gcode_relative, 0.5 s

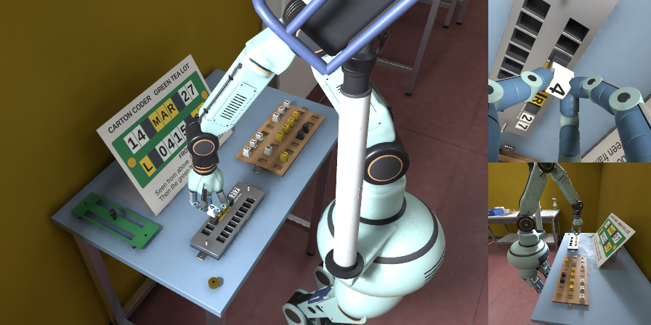R 281 289 87, 0 -1 -100, 98 21 0, 11, tips 0 -26 147, 6 4 146, -6 4 146. Base. Camera -329 809 1049, 48 -52 -71, -74 -68 0

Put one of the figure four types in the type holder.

G91 G1 X-5.3 Y12.1 Z-26.6 A0.0 B0.0 C0.0 S0.0
